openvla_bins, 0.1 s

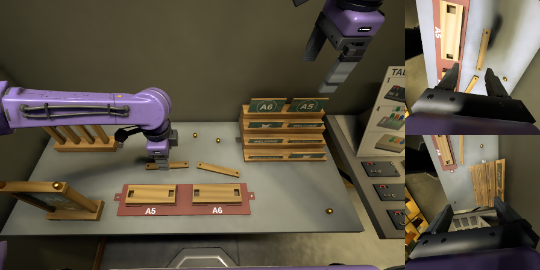R 240 -134 409, 0 58 82, -1 -82 58, 94. L -111 64 592, 0 58 82, -1 -82 58, 60. Head -1 54. Camera 655, 0 -58 -81

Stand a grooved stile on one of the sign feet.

128 128 128 128 128 128 255 112 118 126 128 129 128 158 128 128
